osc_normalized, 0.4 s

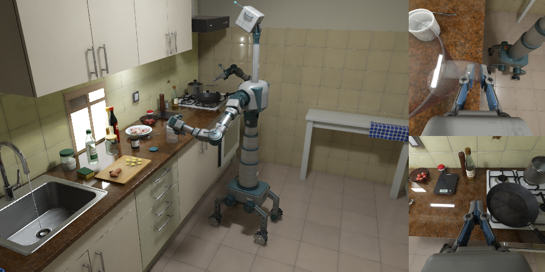R 521 -309 1193, 83 18 -53, 20 -98 -1, 0. L 373 419 956, 13 -73 -67, -99 -17 0, 12. Base. Camera -918 2245 1892, 48 -79 -40, -86 -52 0

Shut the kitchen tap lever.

[0.000, 0.000, 0.000, 0.000, 0.000, 0.000, 0.99, 0.000, 0.000, 0.000, 0.000, 0.000, 0.000, 1.00, 0.000, 0.000, 0.000]
